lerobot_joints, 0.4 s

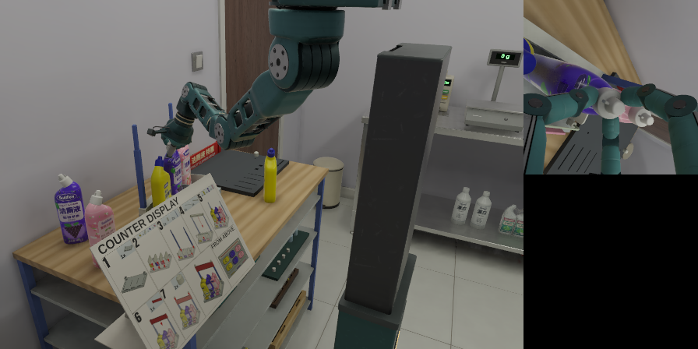R joints 31 46 61 22 -96 29, 664 -304 246, 62 -35 -70, 21 -78 59, 25, tips 0 -23 151, 18 10 151, -16 9 152. Torso joints 833. Base. Camera -188 693 718, 41 -82 -41, -89 -46 2
{"j1.pos": 31.4, "j2.pos": 46.1, "j3.pos": 60.7, "j4.pos": 22.0, "j5.pos": -95.7, "j6.pos": 28.5, "grip.pos": 17, "thumb_x.pos": 0.0, "thumb_y.pos": -22.6, "thumb_z.pos": 151.4, "index_x.pos": 17.8, "index_y.pos": 10.3, "index_z.pos": 151.2, "middle_x.pos": -16.4, "middle_y.pos": 9.4, "middle_z.pos": 151.5, "t1.pos": 832.9, "forward.pos": 0.0, "left.pos": 0.0, "turn_left.pos": 0.0}

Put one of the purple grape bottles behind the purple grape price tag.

{"j1.pos": 31.0, "j2.pos": 45.5, "j3.pos": 61.3, "j4.pos": 21.8, "j5.pos": -95.1, "j6.pos": 29.7, "grip.pos": 7, "thumb_x.pos": 0.0, "thumb_y.pos": 8.2, "thumb_z.pos": 133.0, "index_x.pos": -12.2, "index_y.pos": -14.7, "index_z.pos": 126.2, "middle_x.pos": 12.7, "middle_y.pos": -12.6, "middle_z.pos": 127.5, "t1.pos": 833.2, "forward.pos": -0.1, "left.pos": 0.0, "turn_left.pos": 0.0}
